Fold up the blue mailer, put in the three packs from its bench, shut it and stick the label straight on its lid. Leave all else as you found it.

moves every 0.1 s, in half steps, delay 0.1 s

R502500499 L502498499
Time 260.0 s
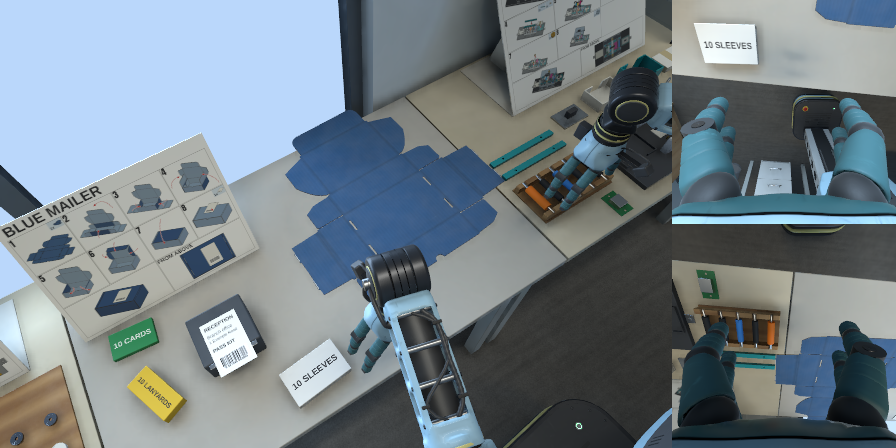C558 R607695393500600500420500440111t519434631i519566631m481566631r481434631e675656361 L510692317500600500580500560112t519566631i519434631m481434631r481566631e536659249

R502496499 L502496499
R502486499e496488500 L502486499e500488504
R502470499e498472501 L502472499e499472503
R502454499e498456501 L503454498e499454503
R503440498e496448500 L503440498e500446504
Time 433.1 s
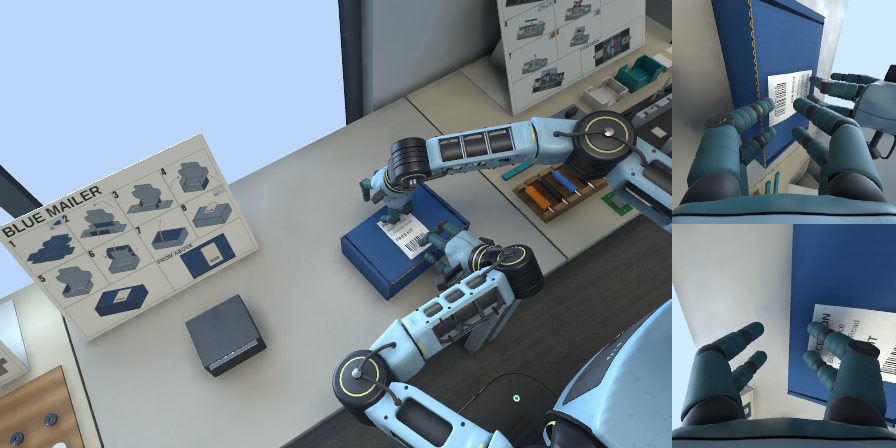C558 R511718400480595525560532427044t519472631i519532631m481531631r481472631e597657384 L535714370452564560459423550018t519517631i519483631m481483631r481517631e499691296

Ri500497502m500501501 L498502504
Rm500500501 L494504506
Ri500496501
L494504506
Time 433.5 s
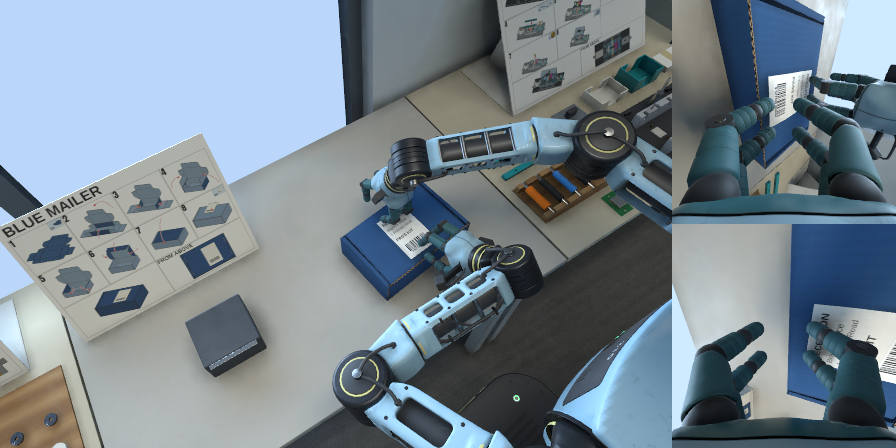C558 R511718400480595525560532427043t519472631i519531631m481530631r481472631e597657384 L535714371452564560459423550018t519517631i519483631m481483631r481517631e499691296

Ri500496501m500500501
Rm500499501
hold
Rm500498501
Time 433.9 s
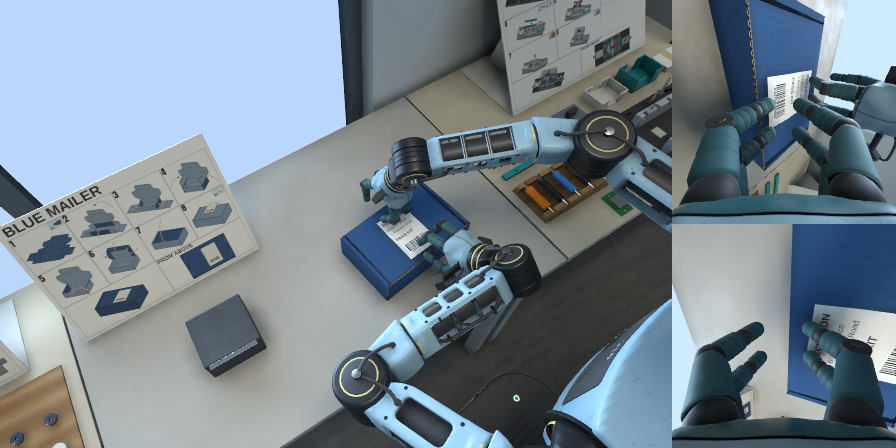C558 R511719400479595525560532427039t519472631i519527632m481530631r481472631e597657384 L534715371452564560460423550018t519517631i519483631m481483631r481517631e499691295

R499510503502502499500 L487492494491500494500t500511500i500490500m500489500r500511500
R509496495494504494500m500498501 L466470479473502479500t500516500i500484500m500484500r500516500
R519482481485504488500i500501499m500498501 L439452462457502465500i500486500
R534472460480504482500i500502499 L414446447448504457500e447442444
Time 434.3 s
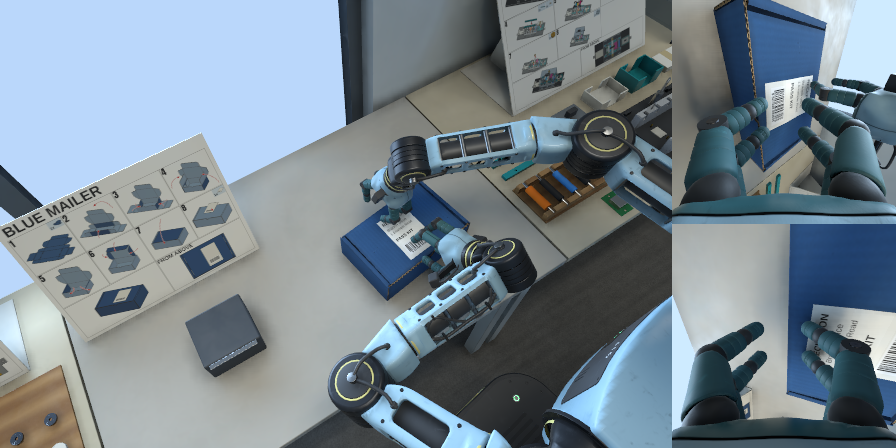C558 R511719400481596523560529426038t519472631i519526632m481528631r481472631e597657384 L531713369456572554455430556040t519529631i519473631m481472631r481528632e498690294

R549470439476502480500 L399450438448502457500e441424431
R560482426476500480500 L388460435450502460500e445426426
R560498426477500481500i500501500m500501499 L382470434454500463500e460446431
R555512433481500484500 L383480431457500465500e467456427
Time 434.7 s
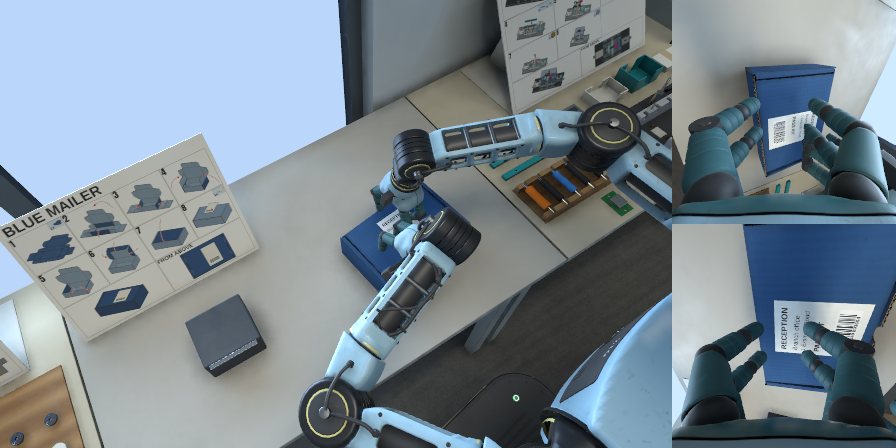C558 R519715390492599510561513422040t519472631i519528631m481528632r481472631e599655385 L515706359475592531443461572049t519533631i519467631m481467631r481533631e489680284

R544522445485500488500 L394484419463500471500e473462425
R531536462490500492500 L413488401472500477500e476468411
R519538477 L432488385478500483500e480470399
R511530491 L441492374482498485500e488476392
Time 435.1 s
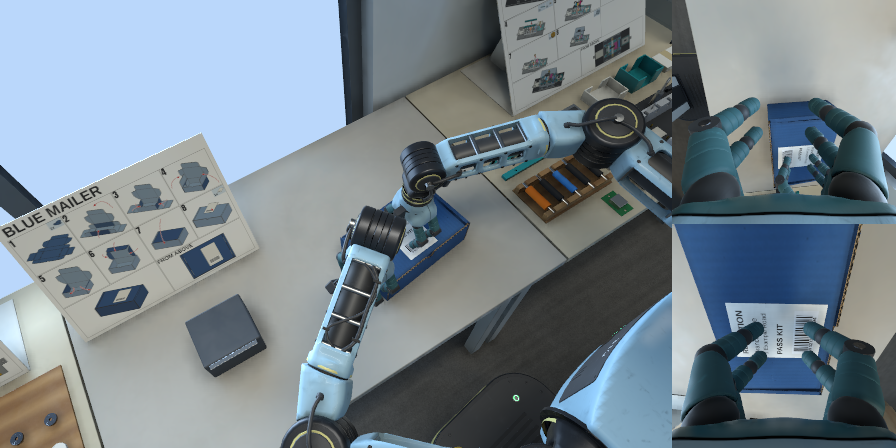C558 R525720382498600503562504422040t519472631i519528631m481529631r481472631e602656388 L498704345491599512439486578050t519533631i519467631m481467631r481533631e484673271

R501518502 L449492379483498487500e495480400
R494508513 L457494395484500489500e501488413
R486508523 L468496421486500492500e503492440
R478506532 L480500456
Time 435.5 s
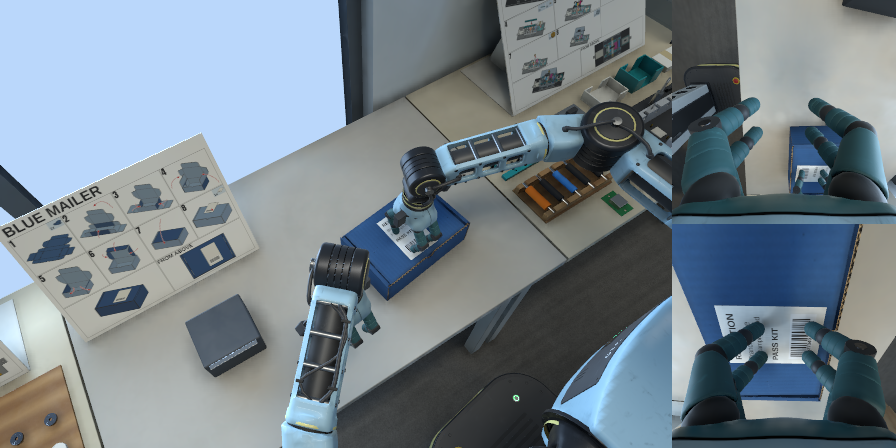C558 R525722382498600502562503422040t519472631i519529631m481529631r481473631e602657388 L491703328498600504438496578050t519533631i519467631m481467631r481533631e482670253

R474506537r500498501 L491500482494500499500
R475506536t500498501r500497501
R480506529t500497501i500497500r500496501 L503500501
R488506519t500496501r500495501
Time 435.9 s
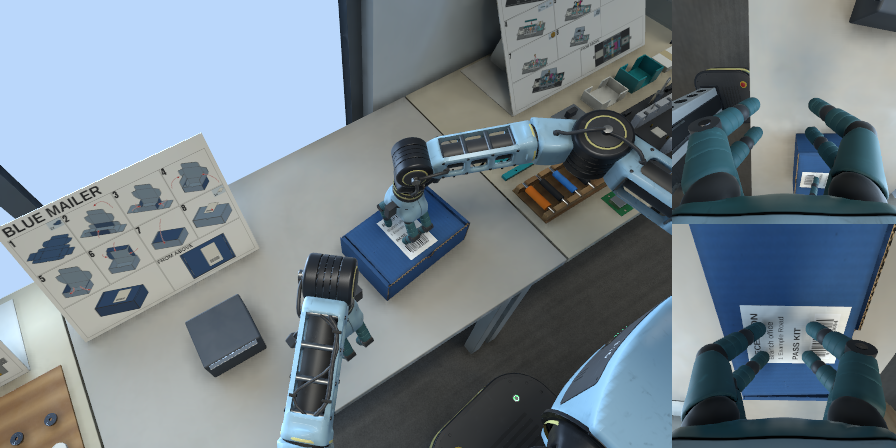C558 R521721387499600502562502421040t519474630i519530631m481529631r481475630e598659385 L488703322500600500438500579050t519533631i519467631m481467631r481533631e483669249

R496492512t500495501i500497500r500494501
R505460509t500495501i500497500r500494501
R529438508t500496501r500495501
R567432513t499500500i500500499r500499500
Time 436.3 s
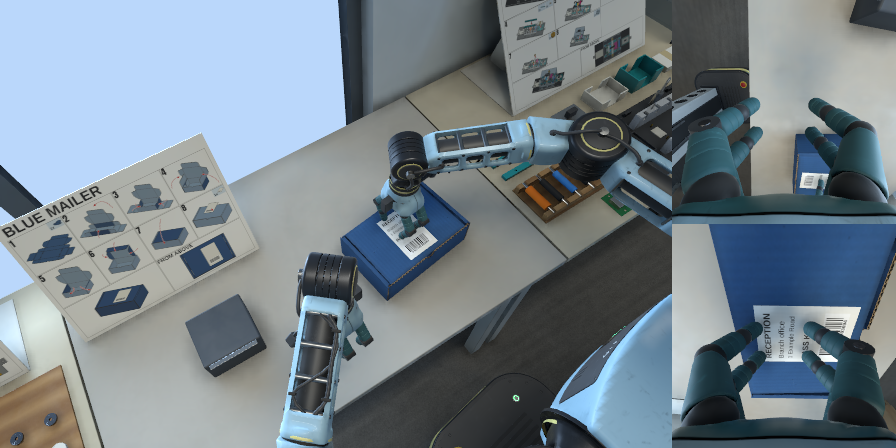C558 R520719390499600502562502421042t519470631i519528631m481529631r481470631e597659384 L488703322500600500438500579050t519533631i519467631m481467631r481533631e483669249

R605448518t500502500i500501500r500502500
R625464524
R633474526e622476554
R636478527496500498500e625480543
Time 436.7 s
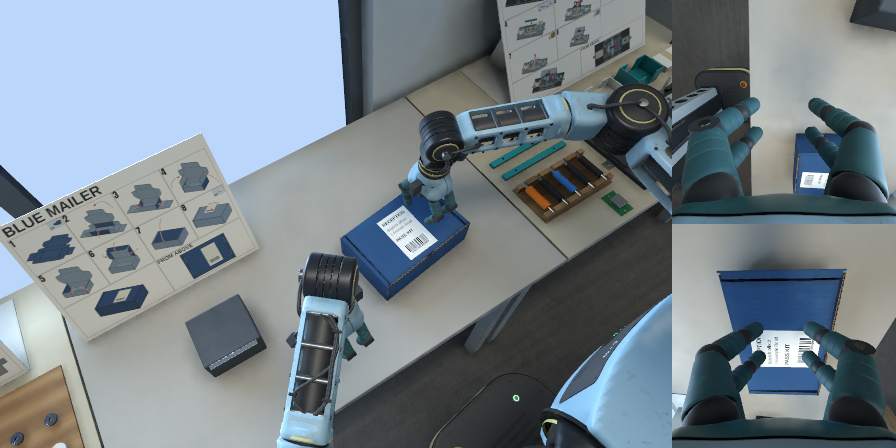C558 R533711392498600503562504422041t518471632i519528631m481529631r481470631e611653392 L488703322500600500438500579050t519533631i519467631m481467631r481533631e483669249

R637482524
R637482524
R638482526498500497500
R638482526
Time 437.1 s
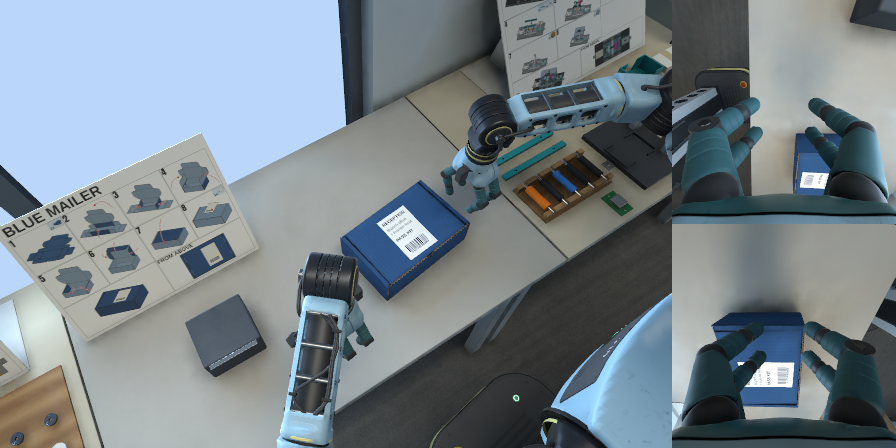C558 R557707397498600502562503422041t519471632i519529631m481529631r481471631e632650399 L488703322500600500438500579050t519533631i519467631m481467631r481533631e483669249

R638482526497500495500
R636482527
R628482525
R611484521
